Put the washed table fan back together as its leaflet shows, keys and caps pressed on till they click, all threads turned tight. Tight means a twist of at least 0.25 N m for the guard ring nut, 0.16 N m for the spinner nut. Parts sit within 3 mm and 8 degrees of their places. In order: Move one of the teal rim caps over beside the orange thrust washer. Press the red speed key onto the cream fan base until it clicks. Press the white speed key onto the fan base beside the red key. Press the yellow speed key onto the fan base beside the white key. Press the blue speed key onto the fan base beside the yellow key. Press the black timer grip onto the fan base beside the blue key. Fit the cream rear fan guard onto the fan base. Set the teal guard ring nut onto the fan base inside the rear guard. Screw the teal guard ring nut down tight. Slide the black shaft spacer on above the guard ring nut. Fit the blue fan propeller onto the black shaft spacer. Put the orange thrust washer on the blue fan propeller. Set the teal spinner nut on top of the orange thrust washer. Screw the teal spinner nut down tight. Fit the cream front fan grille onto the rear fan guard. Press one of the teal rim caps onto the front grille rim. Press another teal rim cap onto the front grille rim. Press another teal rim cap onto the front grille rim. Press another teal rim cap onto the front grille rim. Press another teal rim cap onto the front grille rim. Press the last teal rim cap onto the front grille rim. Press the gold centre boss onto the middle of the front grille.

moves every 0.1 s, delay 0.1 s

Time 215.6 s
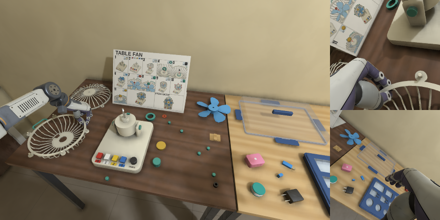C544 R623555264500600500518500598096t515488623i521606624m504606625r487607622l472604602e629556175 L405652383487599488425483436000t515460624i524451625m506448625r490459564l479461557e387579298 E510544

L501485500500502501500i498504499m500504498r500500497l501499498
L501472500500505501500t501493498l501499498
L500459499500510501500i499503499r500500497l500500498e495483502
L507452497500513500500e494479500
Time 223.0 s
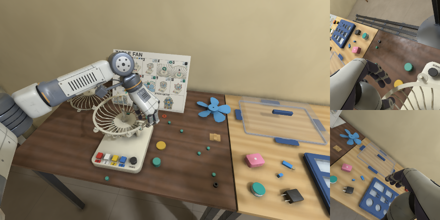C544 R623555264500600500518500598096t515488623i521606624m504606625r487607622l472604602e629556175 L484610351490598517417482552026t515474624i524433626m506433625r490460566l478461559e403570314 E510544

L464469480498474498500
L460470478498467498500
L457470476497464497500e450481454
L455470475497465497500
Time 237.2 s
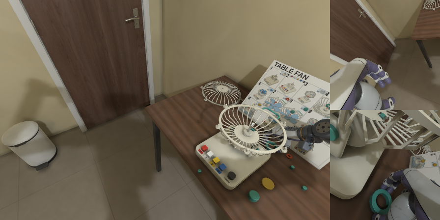C544 R624657352500600500449500586048t515514625i524577625m506577626r490540566l478539559e632580257 L402555305501600500481500402026t515474624i524433626m506433625r490460566l478461559e366552220 E510544

Rt500511499i500496500m500496499r500500498l501501499
Rt501519497i499493499m500493498r500500497l501501497
Rt501521496i499491498m500491497
Rt502522496i499488498m500488497r500500497l501500497
Rr500500497
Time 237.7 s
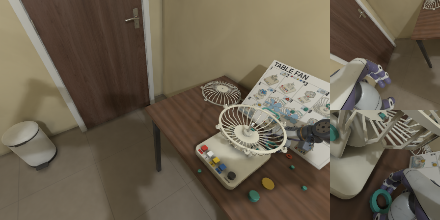C544 R624657352500600500449500586044t515517624i524576625m506576625r490540563l479540556e632580257 L402555305501600500481500402026t515474624i524433626m506433625r490460566l478461559e366552220 E510544

Rr500500497l500500498
Rr500500497l500500498
hold
R502496500r500501497l500501498
R507490501500498500500e501494501
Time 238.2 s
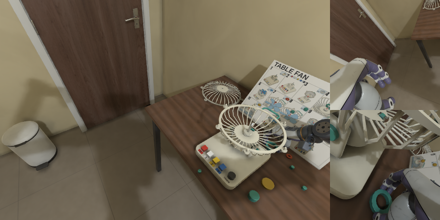C544 R624657352500600500449501586044t515516625i524575625m506576625r491540559l479540553e632580257 L402555305501600500481500402026t515474624i524433626m506433625r490460566l478461559e366552220 E510544

R515480502500496500500e502490502
R523471502500494500500r499501498l500501499e502488505
R524461502500490500500
R518449501500486500500
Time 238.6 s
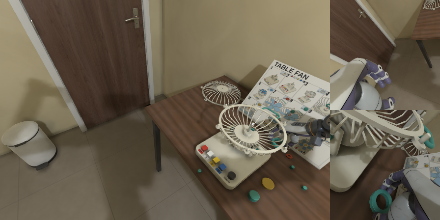C544 R630649353500600500444500583044t515516625i524575625m506576625r490541557l478541552e633577258 L402555305501600500481500402026t515474624i524433626m506433625r490460566l478461559e366552220 E510544

R509443500500483500500r500502499l500500499
R504439500500483500500
R502439500500484500500
R501438501500485500500e497475512
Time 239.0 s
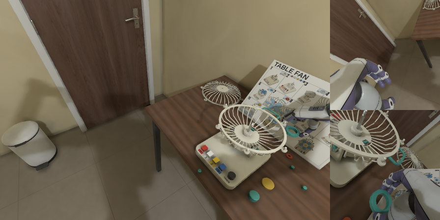C544 R634625353500600501426500567044t515516625i524575625m506576625r490543556l478541551e633569261 L402555305501600500481500402026t515474624i524433626m506433625r490460566l478461559e366552220 E510544

R500439500499485500500e495473515
R499439500499485500500e493471519
R498440497499485501500
R497439494500485500500
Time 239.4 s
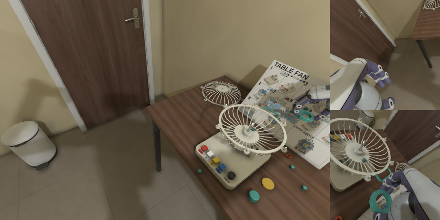C544 R634605353500600500416500554044t515516625i524575625m506576625r490543556l478541551e632561265 L402555305501600500481500402026t515474624i524433626m506433625r490460566l478461559e366552220 E510544

R493442486500483500500
R489447477500482500500
R484456467499481500500
R479465458499481500500e515489474
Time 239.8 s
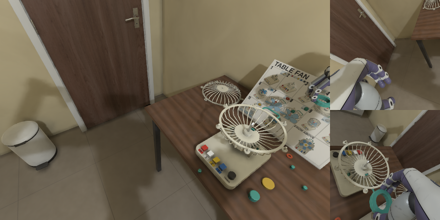C544 R631584347500600501406500534044t515516625i524575625m506576625r490543556l478541551e631552267 L402554305501600500481500402026t515474624i524433626m506433625r490460566l478461559e366552221 E510544

R476476452499482500500
R474486447499484501500
R472495446499484501500
R468499448499483501500
